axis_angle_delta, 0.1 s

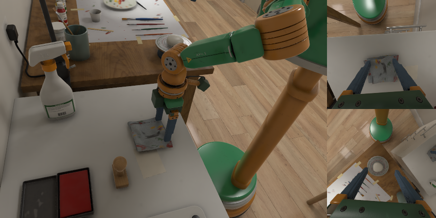R 328 37 1016, 0 0 -100, 0 100 0, 80. L 234 404 778, 3 0 -100, -73 68 -2, 65. Camera 78 821 1291, 26 -66 -71, -88 -47 11

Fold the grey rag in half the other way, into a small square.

right position: -0.1 0.0 0.0
left position: 0.4 1.8 3.0; rotation: 0.56 0.65 0.51 1.0; gripper: 6.4
